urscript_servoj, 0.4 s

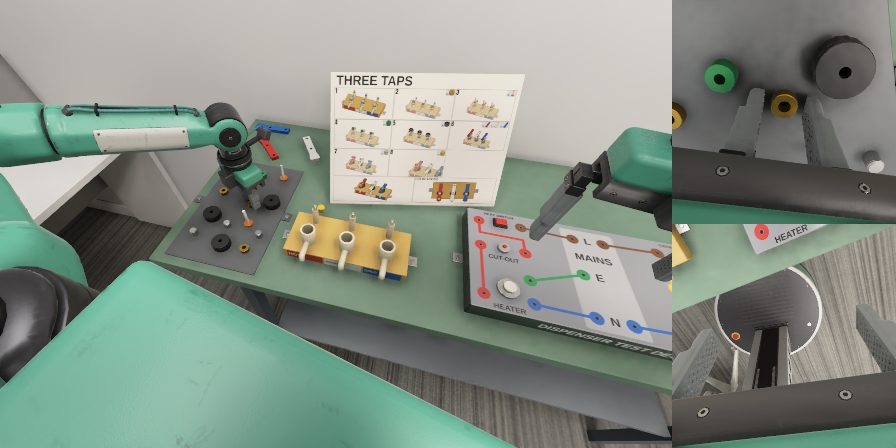R joints 114 45 -84 127 -63 97 -95, 395 -154 288, 0 0 -100, 0 -100 0, 110. L joints 96 78 -111 115 85 -75 18, 468 434 18, 0 -1 -100, -33 -94 1, 31. Torso joints 614. Base. Head 25 52. Camera 122 33 543, 55 26 -79, 43 -90 0
servoj([1.9841, 0.7834, -1.4679, 2.2198, -1.0966, 1.6988, -1.6583]) # right
rq_move(0) # right
servoj([1.6727, 1.3641, -1.9408, 2.0135, 1.4775, -1.3163, 0.3185]) # left
rq_move(182) # left
set_torso([0.614])
set_base([0.000, 0.000, 0.0000])
set_head([0.4407, 0.9080])

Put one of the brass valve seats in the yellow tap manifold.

servoj([1.6716, 1.3635, -1.9410, 2.0119, 1.4781, -1.3154, 0.3175]) # left
rq_move(215) # left
set_base([0.000, 0.000, -0.0003])
